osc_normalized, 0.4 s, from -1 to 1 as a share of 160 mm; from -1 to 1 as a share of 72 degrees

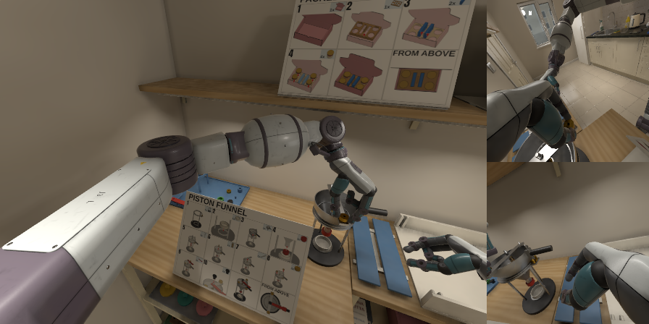R 517 -446 174, 27 71 -65, 93 -36 0, 10, tips 21 37 153, 23 80 154, 8 54 93. L 567 -250 267, -24 9 -97, 47 88 -3, 9, tips 22 -35 154, 24 -75 155, 9 -55 81. Base. Camera 139 9 696, 85 9 -52, 10 -99 0

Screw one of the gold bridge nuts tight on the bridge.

[0.000, 0.000, 0.000, 0.000, 0.000, 0.000, 0.83, 0.000, 0.000, 0.000, 0.000, 0.000, 0.000, 0.000, 0.000, 0.000, 0.001, 0.002, 0.001, -0.002, 0.001, -0.007, 1.00, -0.011, 0.006, 0.000, 0.000, 0.000, 0.000, 0.000, 0.000, 0.000, 0.000, 0.000, 0.000]
